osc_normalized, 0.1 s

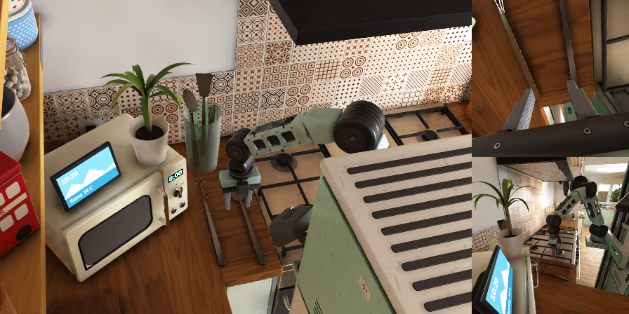R 540 250 149, -10 4 -99, -2 -100 -4, 50. Camera -423 565 1355, 68 -21 -71, -26 -97 4

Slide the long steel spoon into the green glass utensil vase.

[0.131, -0.054, -0.058, -0.006, 0.019, 0.001, 0.09]
